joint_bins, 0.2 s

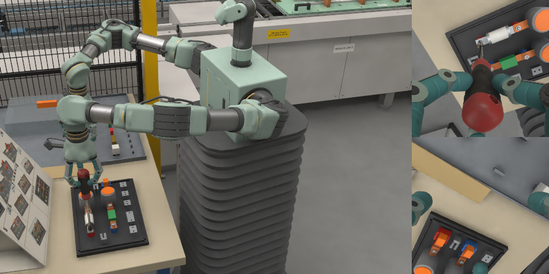R joints 101 49 -102 103 -116 102 31, 497 -274 1030, 0 0 -100, -98 18 0, 104, tips 0 -60 147, 51 30 147, -52 30 147. L joints 111 16 -113 73 -95 96 -70, 579 88 1095, 0 0 -100, -4 -100 0, 24, tips 0 21 145, 19 -7 144, -15 -13 144. Torso joints 424. Base. Camera 777 1275 2027, -37 -75 -56, -90 43 3

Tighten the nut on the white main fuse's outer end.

128 128 128 128 128 128 128 186 128 128 128 128 128 128 128 128 128 129 128 127 128 129 127 42 17 128 128 128 128 128 128 128 128 128 128 128 128 128
